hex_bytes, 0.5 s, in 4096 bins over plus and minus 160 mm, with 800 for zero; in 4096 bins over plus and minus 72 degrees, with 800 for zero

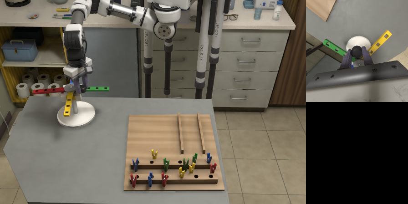R -290 826 1067, 1 100 0, -59 1 -81, 30. Base. Camera 1030, 0 64 76, 100 0 0

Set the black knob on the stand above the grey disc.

44178D7777F680A6B6C38800800800
